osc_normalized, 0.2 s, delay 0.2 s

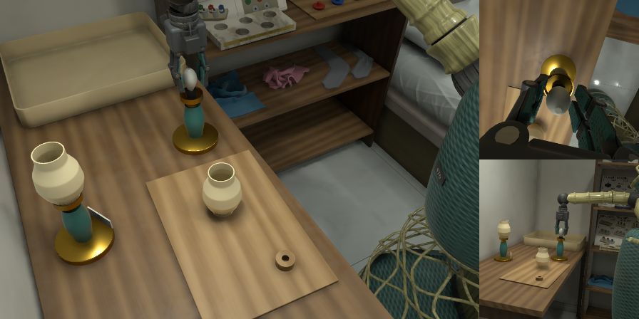R 792 -149 999, 0 0 -100, -88 -47 0, 47. Base. Camera 611 720 1597, 5 -71 -70, -100 -7 0

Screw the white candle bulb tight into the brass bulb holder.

[0.000, -0.003, 0.001, 0.000, 0.013, 0.635, 0.16, 0.000, 0.000, 0.000]
